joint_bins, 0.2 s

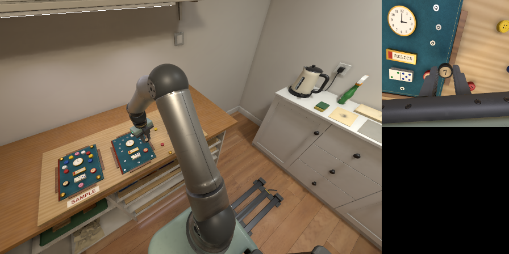R joints 8 36 15 100 -13 45 -3, 570 34 70, 1 0 -100, 28 -96 0, 25. Torso joints 487. Base. Camera -1 106 700, 58 -39 -72, -56 -83 0

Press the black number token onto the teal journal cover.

104 125 121 132 134 126 173 0 128 128 128 128
